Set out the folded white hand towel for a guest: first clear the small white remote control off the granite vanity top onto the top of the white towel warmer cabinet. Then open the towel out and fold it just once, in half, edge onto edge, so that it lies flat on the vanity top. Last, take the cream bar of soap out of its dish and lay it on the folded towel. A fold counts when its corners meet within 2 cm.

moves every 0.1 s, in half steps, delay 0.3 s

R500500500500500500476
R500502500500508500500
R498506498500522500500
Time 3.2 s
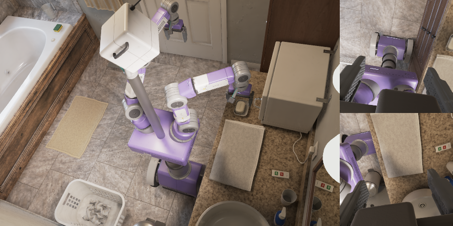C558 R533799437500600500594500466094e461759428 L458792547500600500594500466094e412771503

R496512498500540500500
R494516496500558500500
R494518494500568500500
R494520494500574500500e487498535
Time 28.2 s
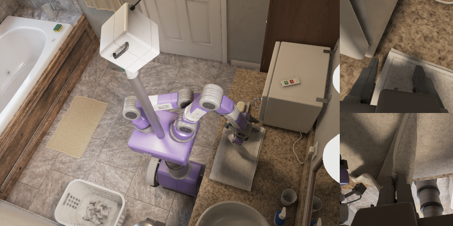C558 R531888427489598518460512409008e500767427 L567913458570571492484505401055e464830469

L508506499
L508508501
L510508501
L508508499
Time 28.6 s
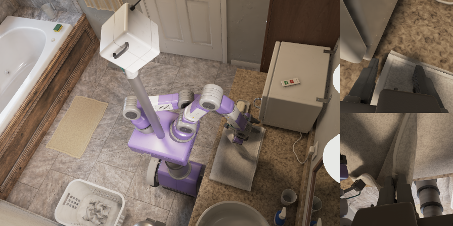C558 R531888427489598518460512409008e500767427 L569915458570571492484505401055e464834469

L508506497
L508508499
L506506500
hold
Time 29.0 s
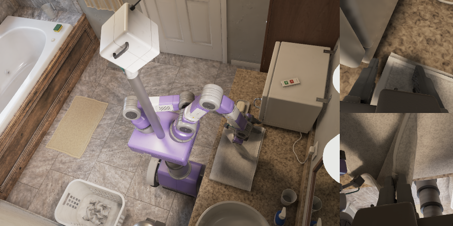C558 R531888427489598518460512409008e500767427 L571917458570571492484505401055e464838469

hold
hold
hold
hold
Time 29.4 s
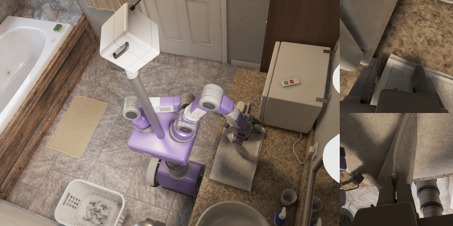C558 R531888427489598518460512409008e500767427 L572918458570571492484505401055e464842469

hold
L500506500
L498512500e498508502
L496514500e498506502
L496512500500500498500e500504506
Le500502506
hold
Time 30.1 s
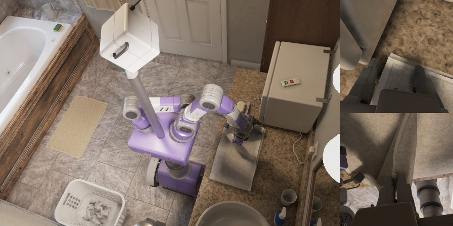C558 R531888427489598518460512409008e500767427 L572919458570571492484505401055e464843469

L500502500502500500491
L498502498
L498502496
L500500498500500502497
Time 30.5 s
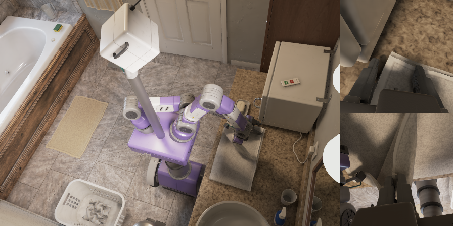C558 R531888427489598518460512409008e500767427 L571920458571570492484505401055e464843470

Le497504508
hold
L500500498500500500490
L498500494500500500490
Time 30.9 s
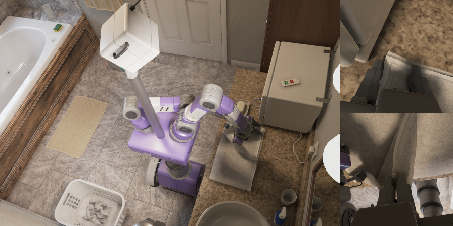C558 R531888427489598518460512409008e500767427 L571920457570571492484505401044e464843469

L499500492e500498498
L500500494500500500503e498502504
Le497504508
L500500500500500500490
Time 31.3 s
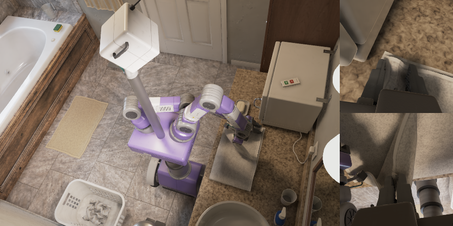C558 R531889427489598518460512409008e500767427 L571920456570571492484505401034e464843470

L498502496
L499500492
R500500500
Le500502506
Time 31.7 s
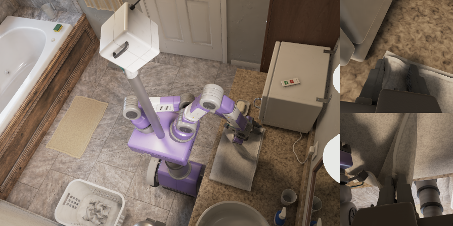C558 R531889427489598518460512409008e500767426 L571920456570571492484505401037e464844471

L500500500500500500490
L500500498e498500504
L499498492e500498500
hold
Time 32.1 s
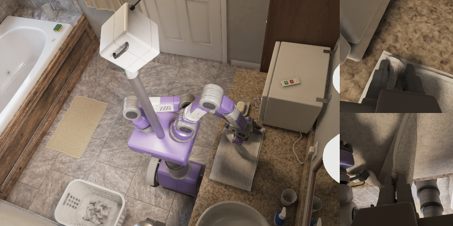C558 R531889427488598518460512409008e500767427 L571921455570571492484505401020e464843470

hold
L500502500e499506508
L500500496500500500491e499506508
L498500494
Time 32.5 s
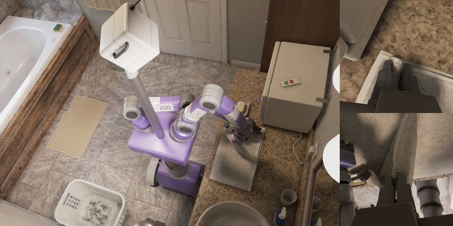C558 R531889427489598518460512409008e500767427 L570920454571571492484505401017e464843471

L499500492
hold
Le499506508
L500500500500500500495
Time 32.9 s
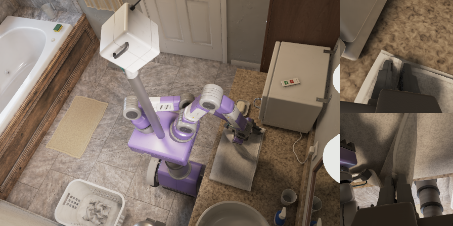C558 R531889427489598518460512409008e500767427 L570920453571570492484505401011e464844471

L500500496500500500495
L499500492
L499502490
L499500492
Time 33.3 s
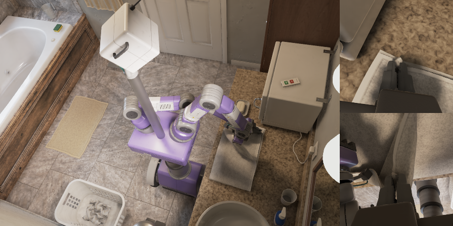C558 R531889427489598518460512409008e500767427 L570920452571570492484505401006e464844472

L498500494500500500490
L498500496
hold
hold
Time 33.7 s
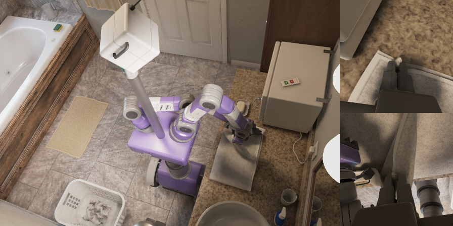C558 R531889427489598518460512409008e500767427 L570920451571570492484506401005e464844471

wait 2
R497488492498502500500 L490484503496498504500e501476520
R493474481496504500500 L477466506493498510500
R490460471494506502500 L467444512489498515500
R487452463492508501500 L459432513485498517500
